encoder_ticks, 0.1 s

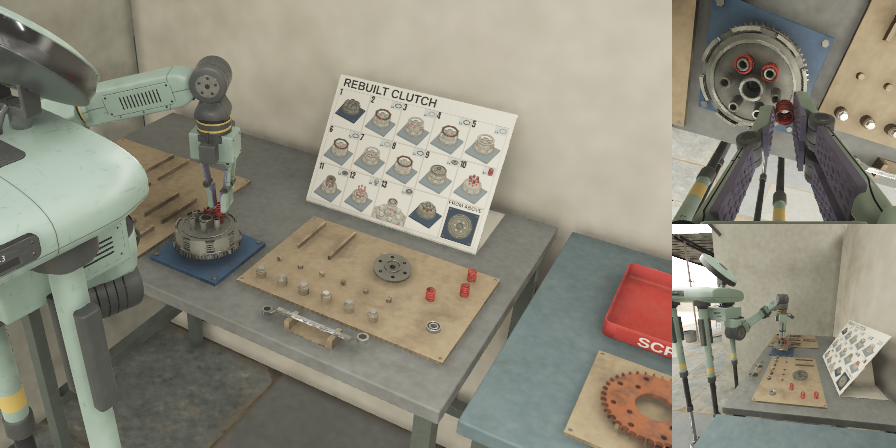R joints -77 107 59 123 58 105 -80, 554 59 134, 0 0 -100, 43 -90 0, 16. Torso joints 584. Base. Camera -301 -855 856, 68 50 -53, 61 -79 3
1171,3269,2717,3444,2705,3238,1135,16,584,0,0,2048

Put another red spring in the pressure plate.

1150,3272,2725,3450,2708,3229,1157,12,584,0,0,2048
